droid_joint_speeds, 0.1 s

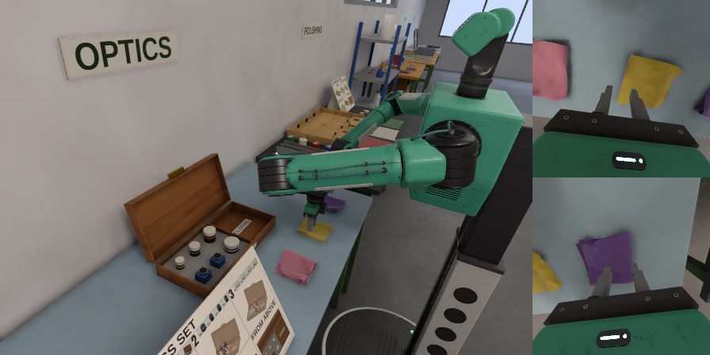R joints 67 59 -105 116 -118 64 -115, 436 -283 72, 1 3 -100, 1 -100 -3, 37. L joints 77 21 -117 108 -114 63 -82, 425 37 67, -1 -3 -100, 4 -100 3, 33. Torso joints 776. Base. Camera 155 1039 829, 38 -79 -48, -88 -46 6

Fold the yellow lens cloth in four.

[-0.04, 0.21, 0.00, -0.02, 0.06, -0.17, -0.24, 0.67, -0.07, -0.16, 0.02, -0.15, 0.00, 0.01, 0.03, 0.70, 0.000, 0.000, 0.000, 0.00]
